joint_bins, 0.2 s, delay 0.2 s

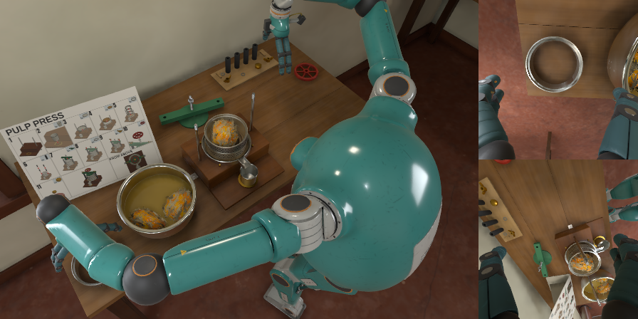R joints 106 76 -60 105 109 -105 -89, 441 -238 345, 0 1 -100, -84 54 0, 126, tips 0 -88 137, 12 87 139, -12 87 139. L joints 80 87 -74 70 -79 79 -104, 499 545 140, 0 0 -100, -26 -97 0, 126, tips 0 91 135, 12 -90 136, -12 -90 136. Torso joints 452. Base. Camera -33 570 1104, 34 -45 -83, -78 -62 2

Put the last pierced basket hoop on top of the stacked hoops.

128 128 128 128 128 128 128 255 128 128 128 128 128 128 128 128 128 120 120 126 119 126 118 125 255 128 123 131 128 131 130 128 131 130 128 128 128 128
